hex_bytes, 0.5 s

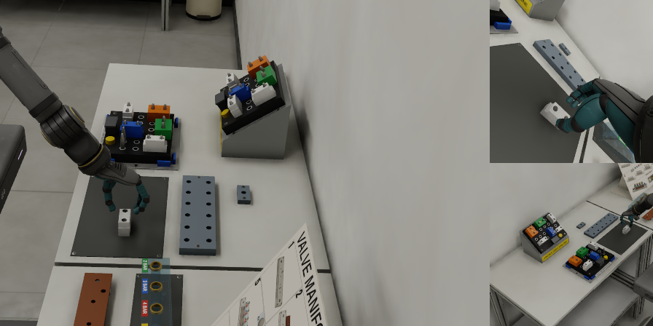R -173 823 1069, 0 100 -1, 100 0 9, 34, tips 13 15 105, 18 62 105, 4 62 105. Base. Camera 880, 4 55 84, 100 -8 0

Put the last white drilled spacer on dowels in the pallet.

7FE7FF8B8800800800A678028267F68007D77FA8017F3807800800800
